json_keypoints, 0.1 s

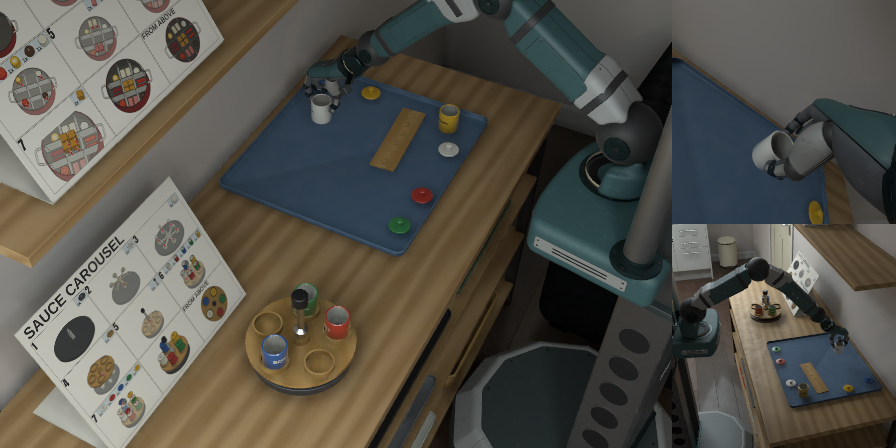R 745 27 116, 8 0 -100, 100 2 8, 26, tips 15 18 124, 15 75 125, 7 43 65. Base. Camera -294 1330 1473, 42 -55 -73, -79 -61 0
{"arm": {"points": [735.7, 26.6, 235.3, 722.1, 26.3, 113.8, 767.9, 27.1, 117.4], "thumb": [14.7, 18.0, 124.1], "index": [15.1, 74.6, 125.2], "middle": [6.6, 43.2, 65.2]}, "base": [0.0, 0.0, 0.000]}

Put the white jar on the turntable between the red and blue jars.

{"arm": {"points": [693.1, 60.4, 254.2, 685.9, 59.2, 133.4, 717.2, 61.4, 135.6], "thumb": [15.3, 29.1, 122.2], "index": [16.0, 64.5, 123.9], "middle": [6.6, 44.3, 63.5]}}
